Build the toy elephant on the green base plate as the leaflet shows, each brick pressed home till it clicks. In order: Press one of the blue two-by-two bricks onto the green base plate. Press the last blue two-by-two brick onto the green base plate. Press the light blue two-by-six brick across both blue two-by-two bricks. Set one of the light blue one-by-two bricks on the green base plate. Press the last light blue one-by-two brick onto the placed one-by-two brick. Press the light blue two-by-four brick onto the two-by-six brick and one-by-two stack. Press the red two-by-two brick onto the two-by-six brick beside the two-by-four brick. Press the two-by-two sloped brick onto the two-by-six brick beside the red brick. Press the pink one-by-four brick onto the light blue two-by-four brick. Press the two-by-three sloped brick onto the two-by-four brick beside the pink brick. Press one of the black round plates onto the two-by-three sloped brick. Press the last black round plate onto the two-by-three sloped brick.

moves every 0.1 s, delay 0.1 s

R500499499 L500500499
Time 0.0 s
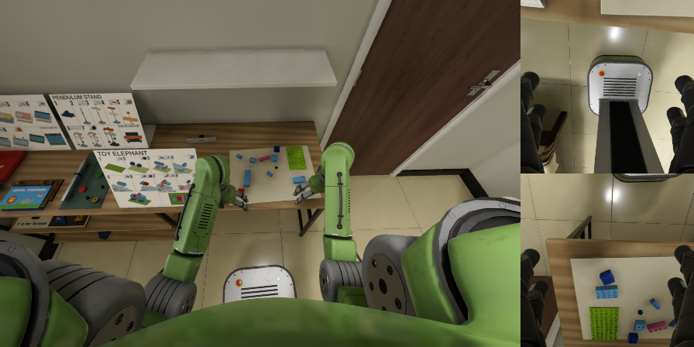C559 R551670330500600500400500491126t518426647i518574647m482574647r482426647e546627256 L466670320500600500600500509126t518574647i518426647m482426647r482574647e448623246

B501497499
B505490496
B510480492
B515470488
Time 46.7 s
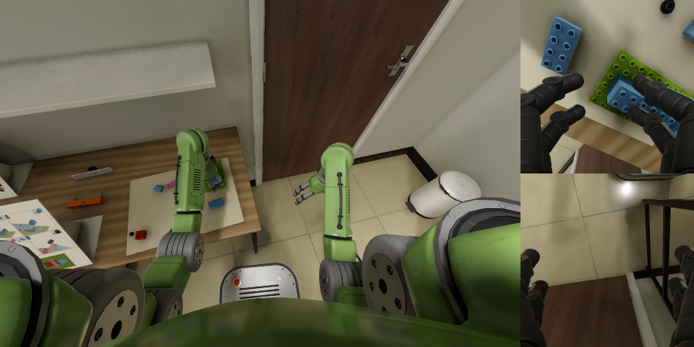C559 R551670330500600500400500491126t518426647i518574647m482574647r482426647e546628256 L447675345500600501434499575046t518531646i518469646m482469646r482531647e447631273

L509508462499527500500
L506510475499515500500
L503507488499506500500
L501503496
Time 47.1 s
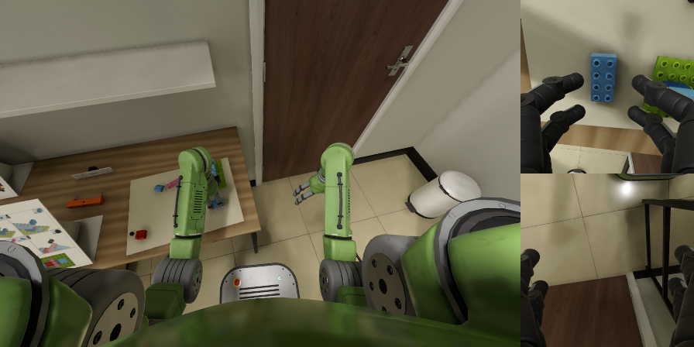C559 R551670330500600500400500491126t518426647i518574647m482574647r482426647e546628256 L450678332500600500463500593046t518531646i518469646m482469646r482531647e448634258

hold
hold
L500507498
L500515497500501500500
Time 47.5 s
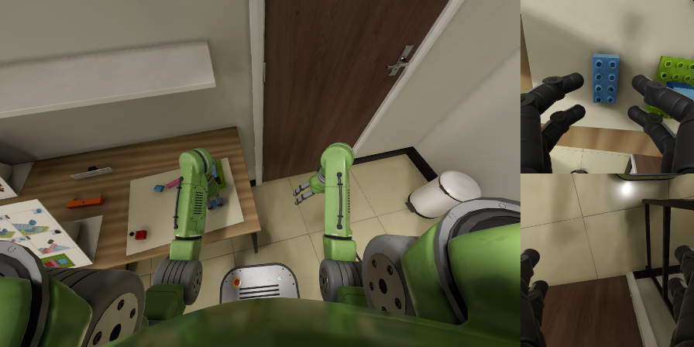C559 R551670330500600500400500491126t518426647i518574647m482574647r482426647e546628256 L450679331500600500463500593046t518531646i518469646m482469646r482531647e448634256

L500517497
L500516498t500498500i500502500m500503500r500497500
L500514499t500492500i500508500m500508500r500491500
L500512500t500489500i500512500m500512500r500488500
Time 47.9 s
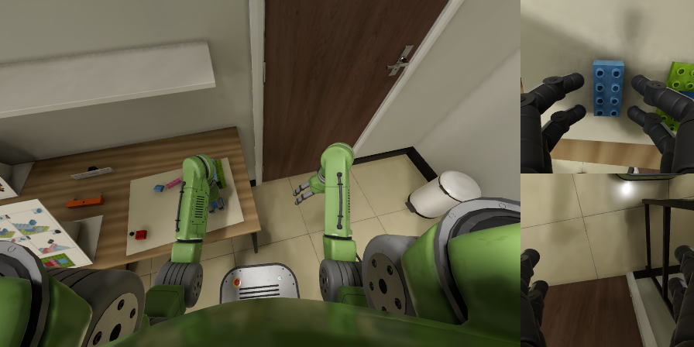C559 R551670330500600500400500491126t518426647i518574647m482574647r482426647e546628256 L450687331500600499464500593040t518528646i518472646m482472646r482527647e448637255

L500507499t500489500i500512500m500512500r500488500
L500503498t500490500i500510500m500510500r500494500
L500502498t500495498i500509497m500510497r500490496
L500503499t500482491i500527487m500527487r500471486
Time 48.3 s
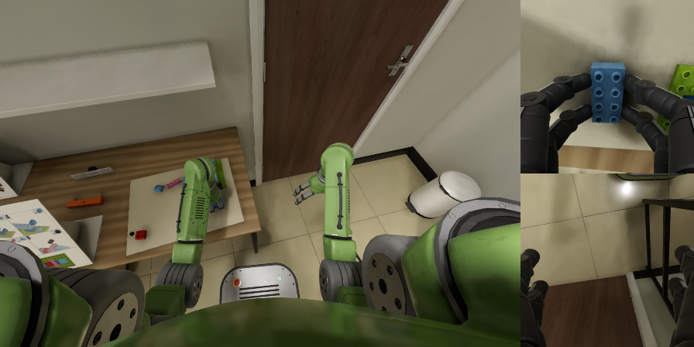C559 R551670330500600500400500491126t518426647i518574647m482574647r482426647e546628256 L450688331500600500464500593027t518521648i518478648m482478648r482522648e448637255

Lt500471484i500541475m500541475r500457474
L499502499t500469483i500543473m500544473r500455472
hold
hold
L500491499
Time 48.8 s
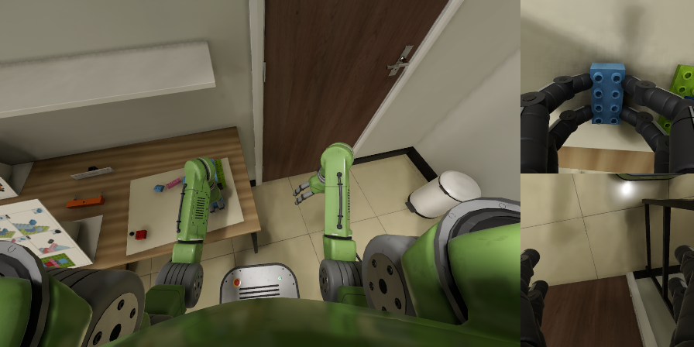C559 R551670330500600500400500491126t518426647i518574647m482574647r482426647e546628256 L450689331500600500464500593025t518520645i518479646m482479646r482520646e448637255

L499479502500498500500
L496469513500490500500
L494466524500480500500
L492472535500468500500
